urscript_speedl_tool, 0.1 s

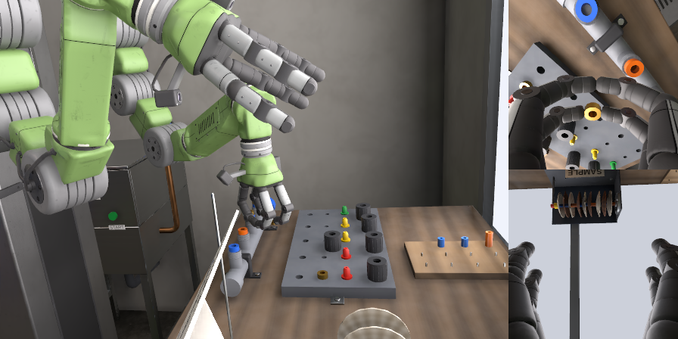R 42 41 432, 80 57 -17, 20 0 98, 126, tips 18 -74 147, 18 74 147, -18 74 147, -18 -74 147. L -11 331 785, 2 100 -1, -56 1 83, 0, tips 18 9 130, 18 -4 130, -18 -17 130, -18 16 130. Base. Camera 409, -3 26 97, 99 10 0

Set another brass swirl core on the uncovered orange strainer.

speedl(in_tool([0.000, 0.000, 0.000, 0.00, 0.00, 0.00]), a=5) # right
rq_move(0) # right
set_thumb([0.000, 0.000, 0.000]) # right
set_index([0.000, 0.000, 0.000]) # right
set_middle([0.000, 0.000, 0.000]) # right
set_ring([0.000, 0.000, 0.000]) # right
speedl(in_tool([0.108, 0.110, -0.004, 0.00, 0.00, 0.00]), a=5) # left
rq_move(255) # left
set_thumb([0.000, 0.000, 0.000]) # left
set_index([0.000, 0.000, 0.000]) # left
set_middle([0.000, 0.000, 0.000]) # left
set_ring([0.000, 0.000, 0.000]) # left
set_base([0.000, 0.000, 0.00])
